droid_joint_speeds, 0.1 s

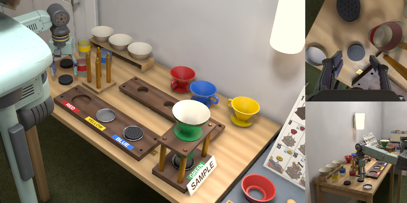R joints -97 92 79 116 83 99 120, 560 273 55, 0 -1 -100, 64 -76 0, 75. Torso joints 602. Base. Camera -180 -765 906, 62 48 -62, 65 -76 6

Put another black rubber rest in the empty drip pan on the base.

[0.00, 0.00, 0.00, 0.00, 0.00, 0.00, 0.00, 0.38, 0.000, 0.000, 0.000, 0.00]
